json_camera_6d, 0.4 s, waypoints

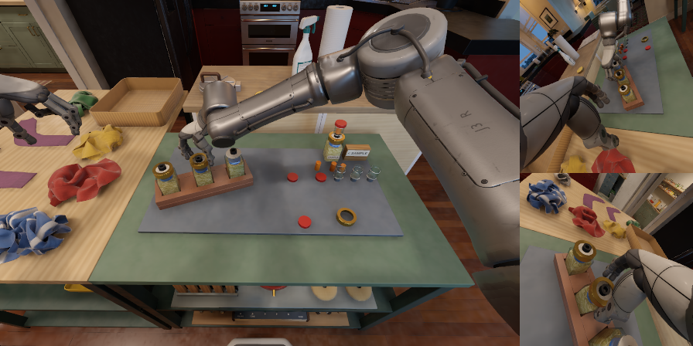R -189 -46 670, 2 70 72, -87 -35 36, 67, tips 12 9 134, 26 92 136, 7 92 136, -11 43 71. L -478 -91 496, 0 69 72, -85 39 -37, 67, tips 12 -9 134, 25 -93 136, 7 -93 135, -11 -43 71. Base. Head 0 46. Camera 600, 0 -69 -72
{"right": {"position": [-0.189, -0.046, 0.670], "rotation": [-0.496, 0.628, -0.599, -0.868, -0.346, 0.356], "gripper": 0.067, "thumb": [0.012, 0.009, 0.134], "index": [0.026, 0.092, 0.136], "middle": [0.007, 0.092, 0.136], "ring": [-0.011, 0.043, 0.071]}, "left": {"position": [-0.478, -0.091, 0.496], "rotation": [0.534, 0.609, -0.586, -0.845, 0.385, -0.370], "gripper": 0.067, "thumb": [0.012, -0.009, 0.134], "index": [0.025, -0.093, 0.136], "middle": [0.007, -0.093, 0.135], "ring": [-0.011, -0.043, 0.071]}, "base": [0.000, 0.000, 0.000], "head": [0.001, 0.799]}

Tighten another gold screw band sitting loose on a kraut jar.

{"right": {"position": [-0.191, -0.048, 0.670], "rotation": [0.056, 0.722, -0.690, -0.998, 0.044, -0.035], "gripper": 0.067, "thumb": [0.012, 0.008, 0.134], "index": [0.026, 0.092, 0.136], "middle": [0.007, 0.092, 0.136], "ring": [-0.011, 0.043, 0.071]}, "left": {"position": [-0.478, -0.090, 0.496], "rotation": [0.534, 0.609, -0.586, -0.845, 0.385, -0.370], "gripper": 0.068, "thumb": [0.012, -0.009, 0.134], "index": [0.025, -0.094, 0.135], "middle": [0.006, -0.093, 0.135], "ring": [-0.011, -0.044, 0.071]}, "base": [0.000, 0.000, 0.000], "head": [0.002, 0.799]}
